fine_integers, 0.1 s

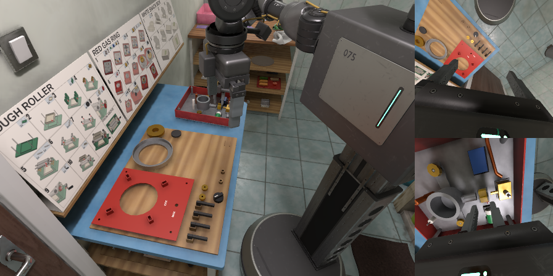R 229 -608 78, 0 0 -100, -83 56 1, 28. L 454 -48 487, 0 0 -100, 0 100 0, 110. Base. Camera 621 331 779, -24 -69 -69, -94 33 0
22860,-60837,7804,14731,-27727,-101,2781,45398,-4781,48699,6,-31414,-23,11000,0,0,0

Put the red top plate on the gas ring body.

25733,-57844,8776,15451,-27331,-105,3281,45467,-4755,48675,6,-31410,-11,11000,-7,-7,3
